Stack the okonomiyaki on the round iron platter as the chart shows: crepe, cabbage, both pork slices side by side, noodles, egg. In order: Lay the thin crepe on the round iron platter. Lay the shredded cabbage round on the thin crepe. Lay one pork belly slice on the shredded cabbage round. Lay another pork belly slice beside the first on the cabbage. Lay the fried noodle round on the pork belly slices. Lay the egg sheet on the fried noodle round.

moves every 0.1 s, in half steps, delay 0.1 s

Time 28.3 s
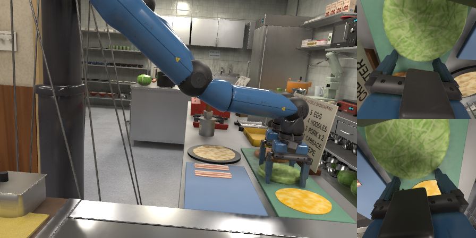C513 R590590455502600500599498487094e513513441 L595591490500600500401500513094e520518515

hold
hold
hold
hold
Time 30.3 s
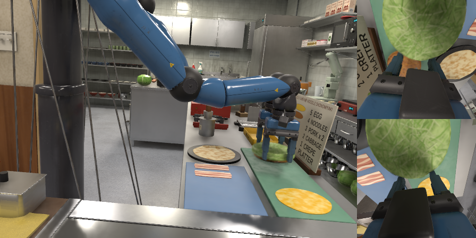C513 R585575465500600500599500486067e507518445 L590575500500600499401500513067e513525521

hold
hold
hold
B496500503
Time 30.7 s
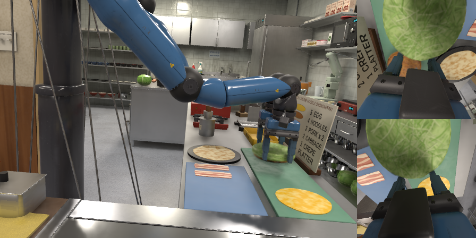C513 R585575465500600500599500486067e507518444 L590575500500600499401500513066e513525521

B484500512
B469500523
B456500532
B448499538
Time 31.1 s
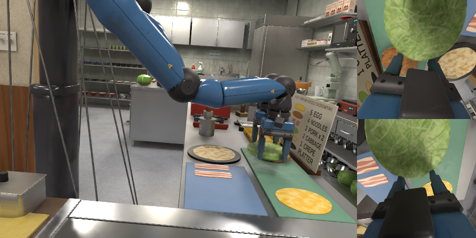C513 R581576471499600501599501490067e502518448 L584576506499600499400499509066e505525525

B446499540
B451499537
B462500529
B477500518
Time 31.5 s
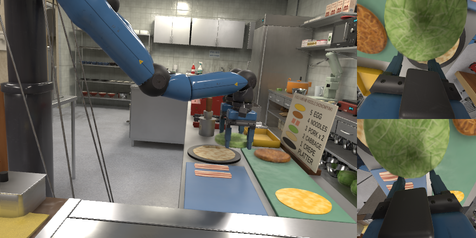C513 R556574491501600500600499501067e483518459 L555574526501600499400501498066e477526536

R511506506 B492500507
hold
hold
hold
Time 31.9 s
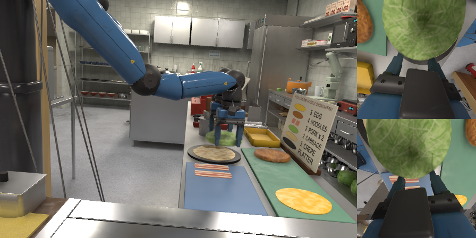C513 R551575495500600500600500504067e478518461 L549575531501600499400500495066e470526538

hold
hold
hold
hold
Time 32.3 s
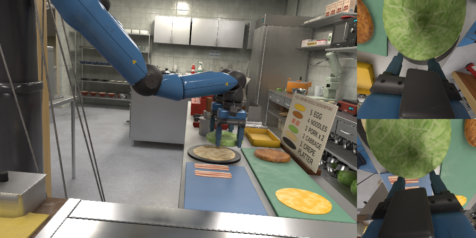C513 R551575495500600500600500504067e479518461 L549574531500600499400500495066e470525538

hold
hold
hold
hold
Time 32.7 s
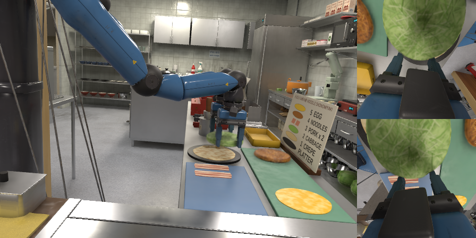C513 R551575495500600500600500504067e479518461 L550575531500600499400500495066e470525538

R484474526 L487476510498502501500
R476464542 L478464526
R472492550502500499500 L475494534500502500500
R473532547500500500500 L476534531
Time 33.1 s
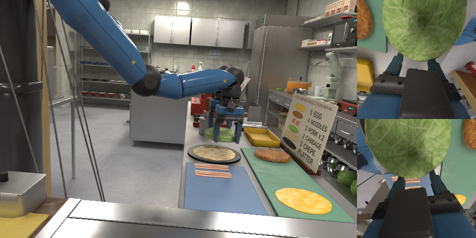C513 R549571499500600500600500504067e477518463 L547571534500600499400500495066e468527539

R481560533 L484562519
R490568519 L493570505500502500500
R495558509 L497558499
R498540505 L499540496
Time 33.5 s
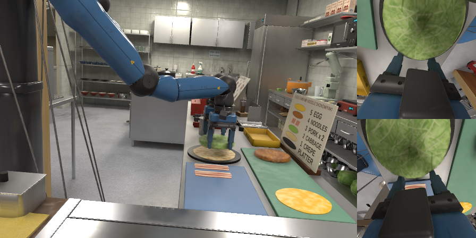C513 R545582504500600499600500504066e476518465 L543582540500600501400500496066e464530541

R500524504 L499526496
R498514505502500499528 L499516496497500499528
hold
hold
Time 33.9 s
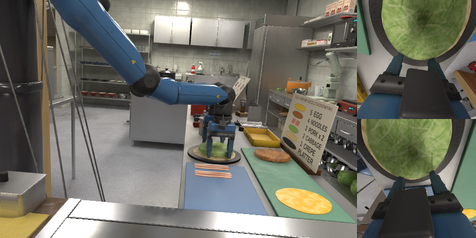C513 R545589504500600499600500504066e476518466 L544589540500600501400500496066e464530541

R500498504
L499500498
hold
hold
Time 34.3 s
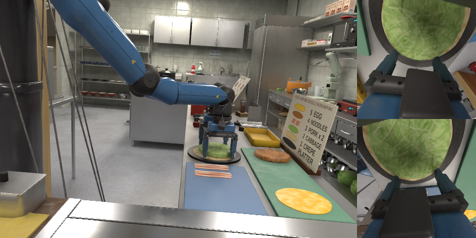C513 R545589505500600500600500504094e476518466 L543589540500600500400500496094e463530541

hold
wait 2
L497498499
hold
hold
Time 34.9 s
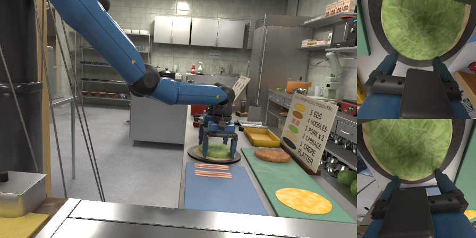C513 R545589505500600500600500504094e476518466 L543589540500600500400500496094e463530541

hold
R499484498 L501484502
R500466496 L499466503
R504446488503498501500 L498448501
R511430478504496500500 L493436494497500499460
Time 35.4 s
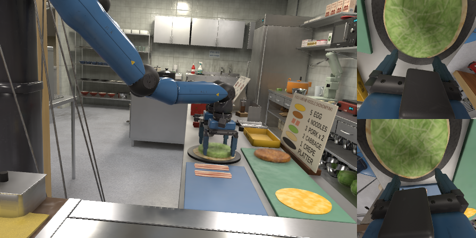C513 R545586504500600500600500504094e475518465 L543586540500600500400500496094e463530541

R524424463509496501500 L490432474492502497460
R533430448512496502500 L483436453491502495460
R539444441514494503500 L479442431493504492500
R540460443514494503500 L477450415496504491500
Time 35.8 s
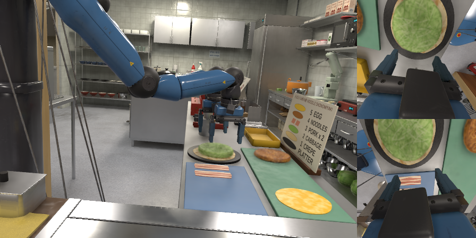C513 R549570497500600506600500507094e477519460 L541572535503600496400503497094e461531540

R538478450510496503500 L477462408499504492460
R534492456508496503500 L477474404501506491471
R534500461507496502500 L474492403504506494500
R533506463507496502500 L474506403506504498500
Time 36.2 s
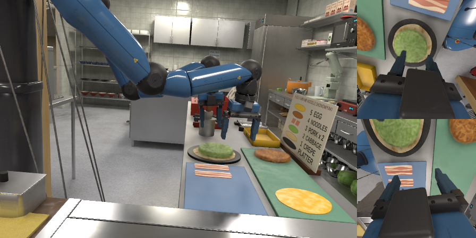C513 R558565486497599515599502511094e484515454 L536563515510599494401510501054e457533534

R535508463507496502500 L473520405505502502500
R536506460507496502500 L473534410505502507500
R538500459507496502500 L472550419504502511500
R537494462509496501500 L473560431503502512500
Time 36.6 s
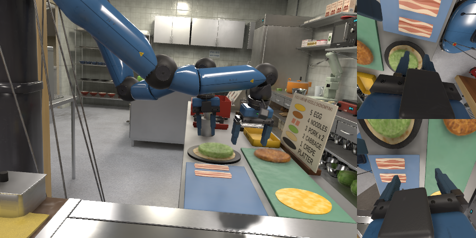C513 R565566477495598520599502514094e490510449 L530567494509600499400509503038e455533525

R527492470507496502500 L480558454500500511500
R518492480504498500500 L486548475499500509500
R510492492 L492528490
R502496499 L497508499498500501500
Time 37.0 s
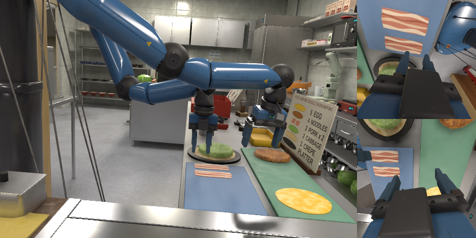C513 R572565470493596525599503517094e497502445 L525580483500600501400500504038e455531521

hold
hold
L500522500
L499544498
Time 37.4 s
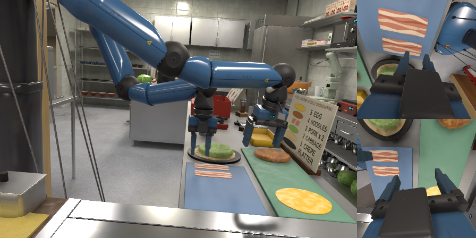C513 R572565470493596525599503517094e497502445 L525581483500600500400500504038e455532521

L500544500
L502530499
L500520500
L500514500
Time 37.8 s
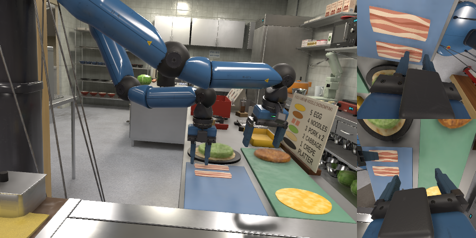C513 R572565470493597525599503517094e497502445 L525589483500600500400500504038e455532521

hold
L498504501500500500462
hold
hold
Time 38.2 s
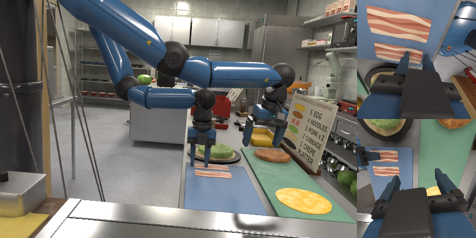C513 R572565470493597525599502517094e497502445 L525591483501600500400501504038e455532521

hold
hold
hold
hold
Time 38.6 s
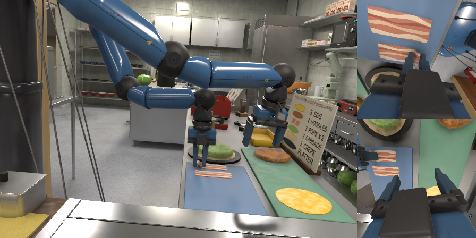C513 R572565470493597525599502517094e497502445 L525591483501600500400501504012e455532521

hold
L498502501
L500494500
L504480500
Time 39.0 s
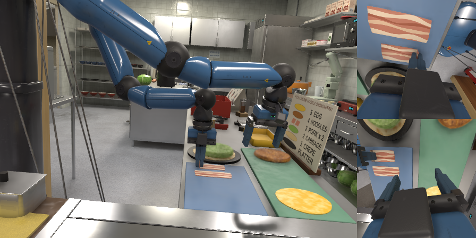C513 R572565470493597525599502517094e497502445 L525590483500600500400500504004e455532521

L513462499
L517448500
L519432499
L523420499
